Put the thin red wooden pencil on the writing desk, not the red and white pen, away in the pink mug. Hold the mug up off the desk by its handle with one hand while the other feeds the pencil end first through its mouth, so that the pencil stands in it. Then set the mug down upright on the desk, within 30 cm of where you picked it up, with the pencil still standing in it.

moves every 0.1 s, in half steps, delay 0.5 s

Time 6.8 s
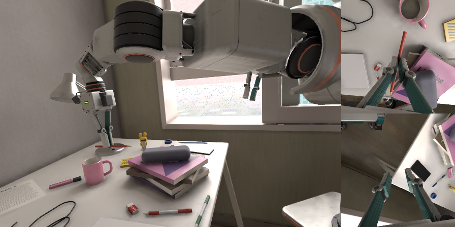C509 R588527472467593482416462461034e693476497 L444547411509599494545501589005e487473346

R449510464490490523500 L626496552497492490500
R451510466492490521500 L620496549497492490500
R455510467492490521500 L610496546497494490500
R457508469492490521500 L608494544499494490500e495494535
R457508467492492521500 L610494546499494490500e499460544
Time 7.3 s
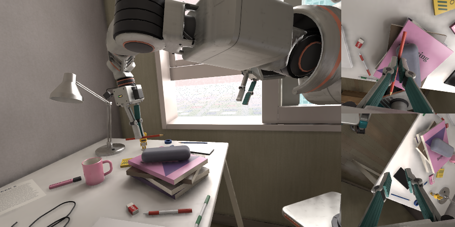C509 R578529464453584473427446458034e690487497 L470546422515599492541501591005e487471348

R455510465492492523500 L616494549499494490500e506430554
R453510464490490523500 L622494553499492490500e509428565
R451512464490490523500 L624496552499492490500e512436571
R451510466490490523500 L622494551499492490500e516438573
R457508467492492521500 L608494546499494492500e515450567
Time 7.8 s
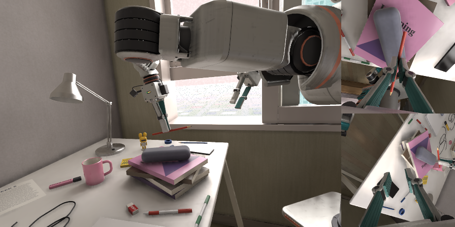C509 R568531457444575464439434457034e686498496 L494545431521597491536501593005e485473354

R468506476493494517500 L583494536502496494500
R479504486497496510500 L554498524
R487502493 L527500514502498496500
L510500505
hold
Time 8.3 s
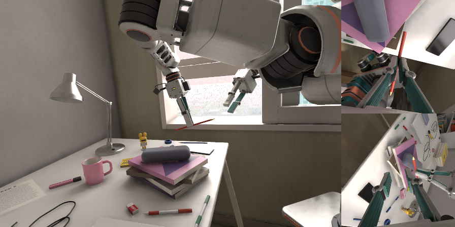C509 R558533450436562455453422458034e681509492 L519544442527596490532501595005e488458370

hold
R494506494
R487512489
R474524480
R464532475 L500500500
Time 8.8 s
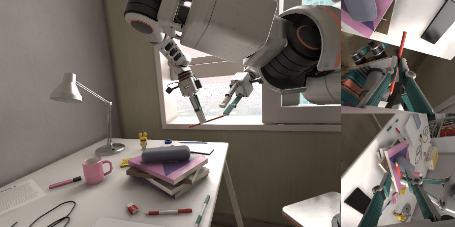C509 R554534447434558452459419459034e680512491 L529543446529595491530500595005e489456374

R458536471
R460532473
R472522480
R483514487
hold
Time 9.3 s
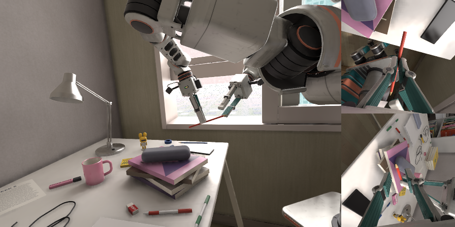C509 R551537445434558452459419459034e676514489 L528543446529595491530500595005e489456374

hold
hold
R500500498500500500466
hold
hold
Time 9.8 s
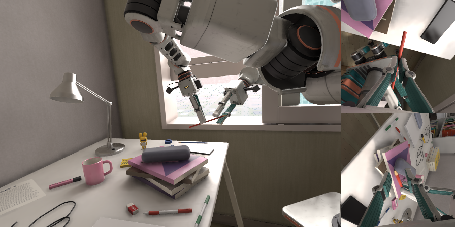C509 R545541441434558452459419459034e671516486 L529543446529595491530500595005e489455374

R500500500
hold
hold
hold
hold
L500500500500500500524
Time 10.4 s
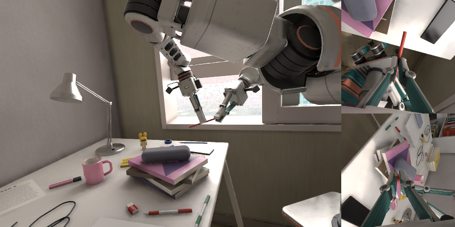C509 R545542441434558452459419459008e671516486 L529543446529595491530500595005e489455374

hold
hold
hold
hold
hold
hold
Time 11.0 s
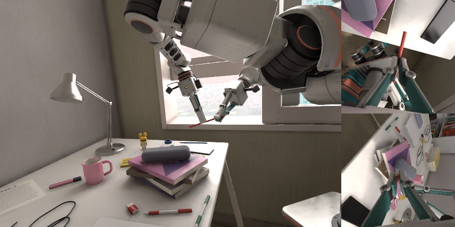C509 R545541441434558452459419459007e671516486 L529543446530595491530500595019e489455374

hold
L498486500500500500514
L494470500500498502500
L476450498500494504500
R500500500 L453442494501488508500
L421454490503482512500e498504448
R498500500498502500500 L397478486503478514500e492522444
R498498502494504498500 L380504483503476516500e488536447
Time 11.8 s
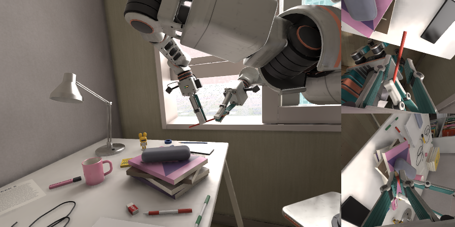C509 R545541441434558452459419459007e671516486 L528541446529595491530500595044e489455373

R497492508490506497500 L370518484501474518500e488538455
R495484516482512495500e504516498 L368524484502474520500e491538463
R494476523471518492500 L368526484500474520500e492536469
R490472525463524491500 L368526482500474520500
R488468529461528491500 L366526482500474520500
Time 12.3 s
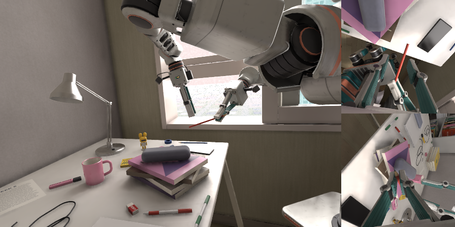C509 R545541441433557452459418460007e671516486 L512534444523597496518499598044e488456363

R488466529459528491500 L366526480500474520500
R490466531459528489500 L366526482498474520500e496518496
R488466531459528489500 L366526482498474520500e494516506
R488468531459528489500 L366528482496474520500e495514512
R488466531459528491500 L366530482496474520500
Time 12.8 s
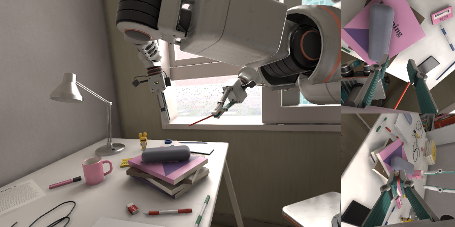C509 R543537445430551450450415483007e672519485 L485539440511599500499500600044e487464357

R490468531459528491500 L368532480496474520500
R488468531459526491500 L370538482496474520500
R488468529459526489500 L376546482495474518500
R488468529461526489500 L388560483495476518500
R490470527463526491500 L405570485495480516500
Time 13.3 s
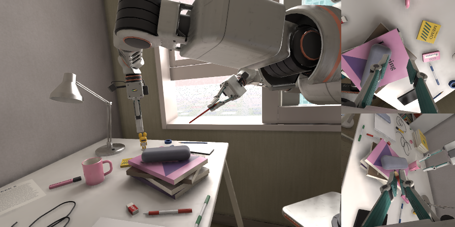C509 R541530451424542451444419518007e673522485 L458544436498600499480500598044e486467358

R492474523469520492500 L431566489497486512500
R495482516478514496500 L455554493499492508500
R497490508488508497500 L478534498
hold
hold
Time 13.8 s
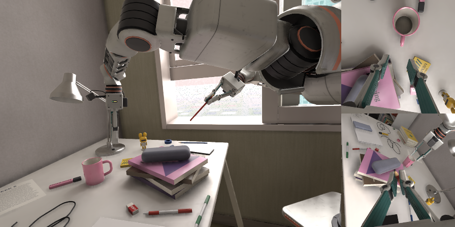C509 R539523458418535455445434551007e674524484 L433554433487599494463501593044e485468367

hold
hold
L498508500
L498518500
L496534498
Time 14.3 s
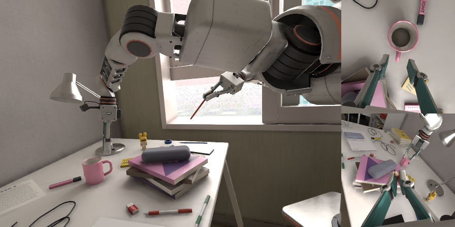C509 R538521460415532458447441561007e674524484 L428562431484599493460500591044e484470371

L496546496500502500500
L494550496
L496546494
L496534496
L498522498
hold
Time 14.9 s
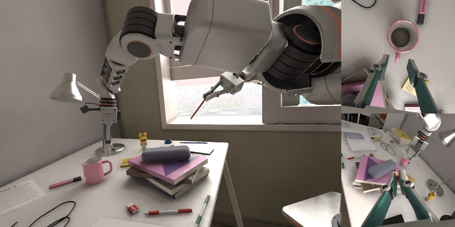C509 R538521460415533458447441561007e674524484 L427565431484598493460500592044e484471372

hold
hold
L500500500500500500460
L500500500500500500460
L500500500500500500460
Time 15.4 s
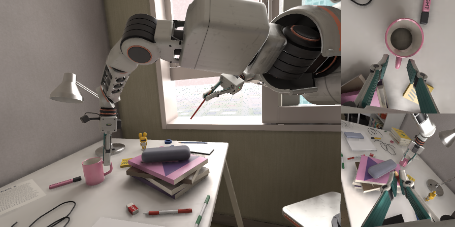C509 R538521460415533458447441560007e674524484 L426573431484599493460500592044e484474374

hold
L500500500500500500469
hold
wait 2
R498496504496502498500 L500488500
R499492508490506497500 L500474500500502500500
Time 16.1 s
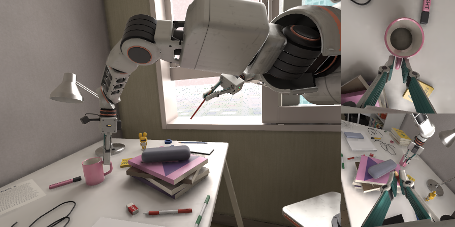C509 R538521460415532458447441560007e674524484 L426573431484598493460500592010e484474374

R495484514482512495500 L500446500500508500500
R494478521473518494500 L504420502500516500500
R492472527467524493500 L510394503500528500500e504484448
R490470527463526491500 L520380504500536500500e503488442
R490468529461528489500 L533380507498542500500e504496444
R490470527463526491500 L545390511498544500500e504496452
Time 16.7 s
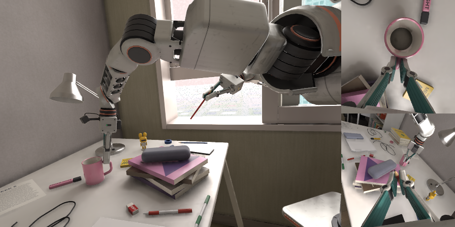C509 R538520460415532458447443563007e674524484 L426571431484599493461500592010e484473373

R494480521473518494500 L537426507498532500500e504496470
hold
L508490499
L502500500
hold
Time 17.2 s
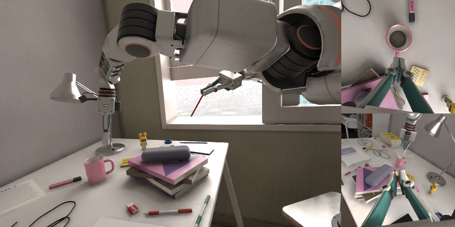C509 R536514466411528466457464583007e674524484 L430548432483598498482499598000e484471361

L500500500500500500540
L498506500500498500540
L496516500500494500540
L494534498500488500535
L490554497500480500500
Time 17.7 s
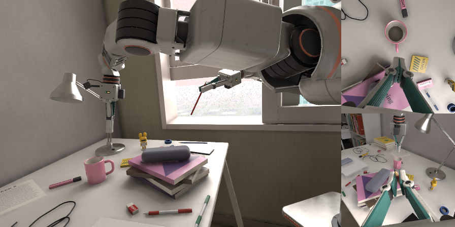C509 R535512468409527468461473588007e674524484 L434542433483598499493500600000e485470359

L488570497500476500500
L486578497500472500500
L486578497500472500500
L484578495500474500500
L486576495502480500500
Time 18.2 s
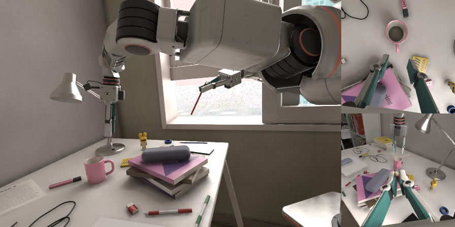C509 R535512468409527468461473588007e674524484 L433545433483598498489500599043e484470361

L488572495502486500500
L490560497502492502500
L492548499
L494534498
L496522498
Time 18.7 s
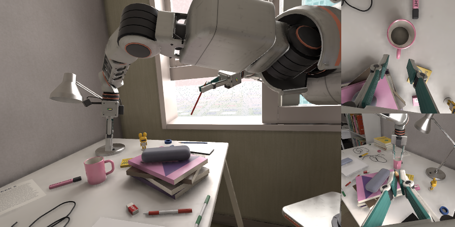C509 R535512468409527469461473588007e674524484 L430561432484599494470501595043e484471368

L498512498500500500500
hold
hold
hold
L500500500500500500460
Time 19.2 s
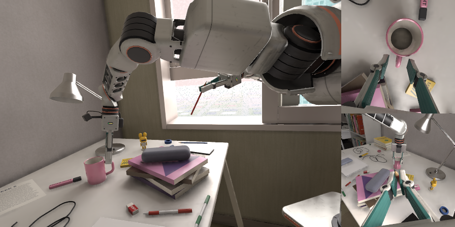C509 R535512468409527468461473588007e674524484 L428572431484598494466500594043e483474372

L500500500500500500460
L500500500500500500460
hold
L500500500500500500474
hold
hold
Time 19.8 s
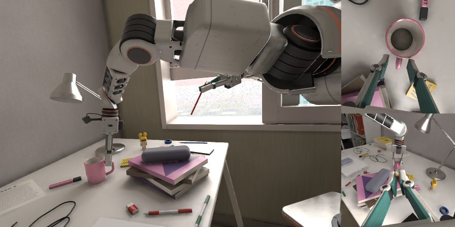C509 R535512468409527468461473588007e674524484 L428573431484598494465500594043e483474372

hold
hold
hold
hold
hold
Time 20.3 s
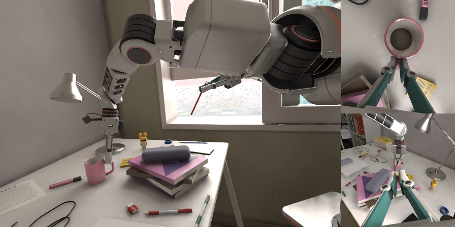C509 R535512468409527468461473588007e674524484 L428573431484598494465500594010e483474372

R498498502496502498500 L500488500
R498494506492504499500 L500474500500502500500
R497488510486510497500 L500446502500508500500
R495484514482514495500 L504420502500516500500e501492464
R493480519475518494500 L510396503500526500500
R494478521473518492500 L516382505500534500500
R494478523471518492500 L533378507500540500500
R494476523471520492500 L547382512498544500500
R492476523471520492500 L569398515498546500500
R492476521473520492500 L588414519498546500500
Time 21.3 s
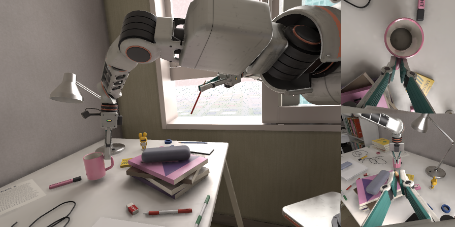C509 R535510469408527471466481592007e673524484 L428564431484599495471500596010e484473366

R492476523473520492500 L606438524498546500500e503514466
R494478523473520492500 L616454527498546500500e502516474
R494478523471520492500 L625474528498546500500
R494478523471520494500 L629486528500546498500
R494476521471518494500 L633494530500546498500
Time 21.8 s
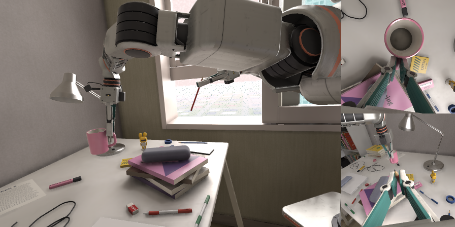C509 R533506474406527478478502598007e671522484 L437541433483598501500499600010e485472356

R494478521471518492500 L635500530500548498500e500494502
R492478521473518492500 L633502532500548498500e501484510
R494478521475518492500 L633504530500546498500e503470518
R495484516479516494500 L633504530500546498500e506454526
R497488512486512497500 L635504532500546498500e507450534
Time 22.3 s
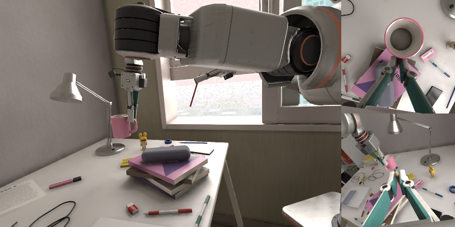C509 R532501479405528486493523597007e669520484 L462533439483598506532500595010e485475352

R498492506492506499500 L635504532500546498500
L633504530500546498500
L625504528500542498500
L610502526502538498500
L586502519502530498500e509472539
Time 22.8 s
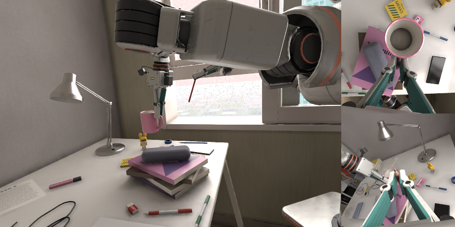C509 R530497483405532492506540591007e666516483 L489533446486598511562501579010e486467356

L559502511502520498500
L533502507
L514500503500504498500
hold
hold
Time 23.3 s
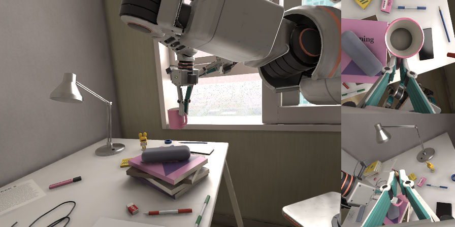C509 R530496483405532493508543590007e666516483 L514534452489598514582501557010e489455366

L500500500
hold
Re504492506
Re516472519
Re524452528
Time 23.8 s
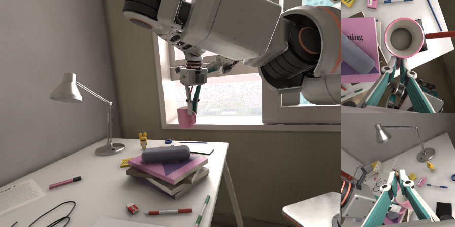C509 R530496483405532493507542590007e666516483 L519534453491599515586500551010e489454368

Re529438534
Re529432532
R500502500e524436526
R498508498e515458515
R496516494
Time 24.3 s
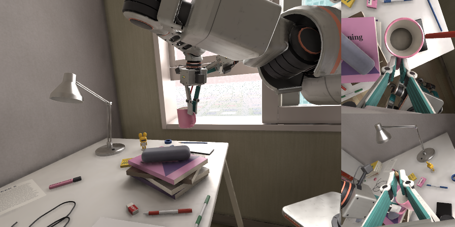C509 R530496483405532493508542590007e668512485 L519534453491599515586500551010e489454369

R489532487498498500500
R485546483
R480556479500498500500
R480560479
R480560477
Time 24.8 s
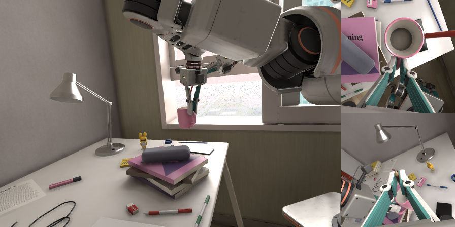C509 R530497483405532493508542590007e672502490 L519534453491599515586500551010e489454369

R480562479
R482560481
R485556483
R487544485
R489536487
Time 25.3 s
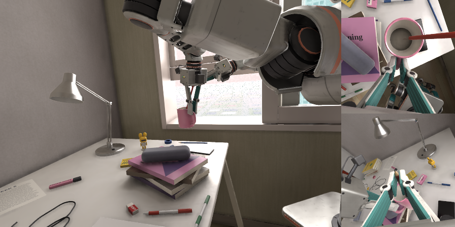C509 R526508479405532492506543590007e669508487 L519534453491599515586500551010e489454369

R491528489
R493524492
R496518494
R496512498
R498506498
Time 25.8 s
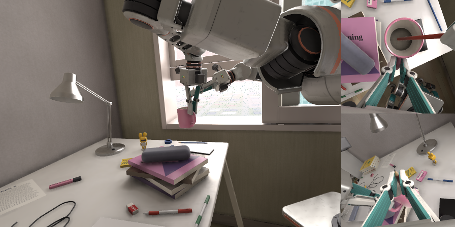C509 R523519475405532492506543590007e667515484 L519534453491599515586500551010e489454369

hold
hold
R500500500500500500533
hold
hold
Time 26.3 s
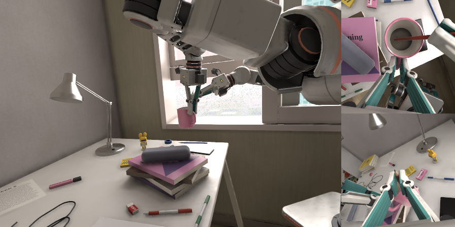C509 R522522474405532492507543590007e666517483 L519534453491599515586500551010e489454369

hold
hold
hold
R510492499
R524486500
R546472504
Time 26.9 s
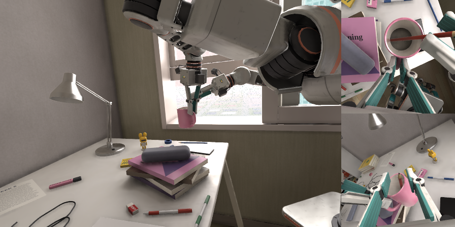C509 R521523474405532492507543590040e666517483 L519534453491599515586500551010e489454369

R565462507 L500498500
R577454506 L490498499
R579452506 L477498494
R565460505 L451498488502494502500
R546472502 L426498482502486502500
R526486500 L400498478500474502500e484558451
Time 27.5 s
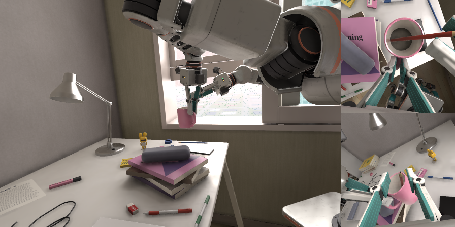C509 R526520475405532492507543590040e672517486 L519534453491599515586500551010e489454368

L384498475500464500500
L377498471500458500500
R500498500 L373498470500454502500
L373498468500452502500e494556470
L373498470498450502500e494552476
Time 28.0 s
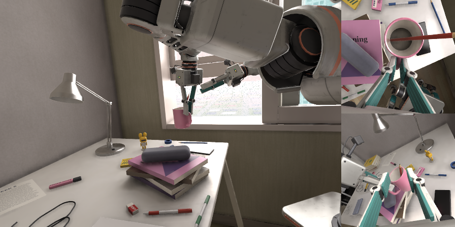C509 R540512476405532492507542590040e682515491 L511534451491598515583500555010e487462361

L373498470498450502500e495546486
L371498470498450502500
L371496468500452502500
L371498468500452502500
L373504470500452502500
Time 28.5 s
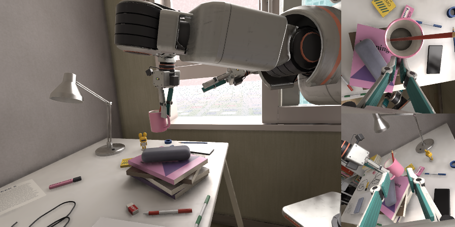C509 R541511476405532492507543590040e683514492 L485534445487599512563499578010e485475353

L373512470498450504500e501468516
L379526471498450504500
L388542475500450504500
L400564478500450504500
L416582482500452504500
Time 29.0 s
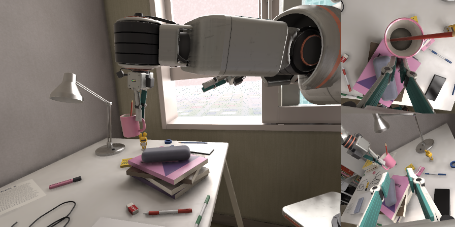C509 R540511476405532492507543590040e683514492 L459534439485599506533499595010e484479352

L439598487500452504500
L457608491502454504500
L473610494502460502500
L484602497502468502500
L494584500500480502500
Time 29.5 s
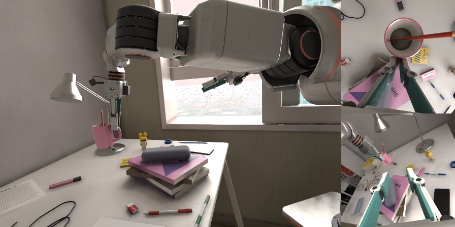C509 R540511476405532492507543590040e682514492 L436542433484599499497500600010e484472359

L498566502500488502500
L500544502
L500530502
L500518502
hold
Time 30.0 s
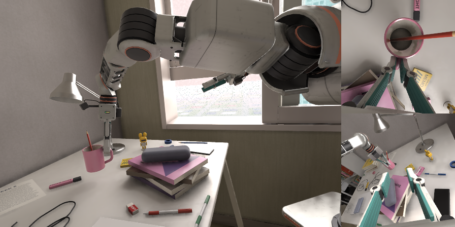C509 R540511476406532492507543590040e682514492 L428564431484599495469500595010e483473369

L500504500
hold
hold
hold
L500500500500500500534
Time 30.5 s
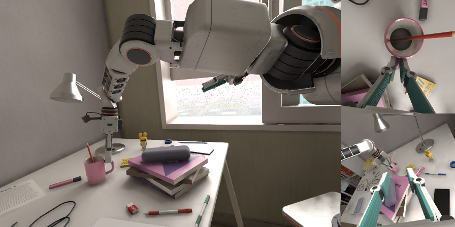C509 R540511476405532492507543590040e682514492 L428573431484599494465500594010e483474371

hold
hold
hold
hold
hold
hold
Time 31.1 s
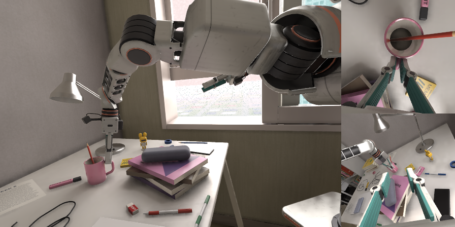C509 R540511476405532492507543590040e682514492 L428573431484599494465500594014e483475372

L502494500
L502486500
L504472502
L508460501
L510444503e500492480
Re502492502 L510434503
L512424505
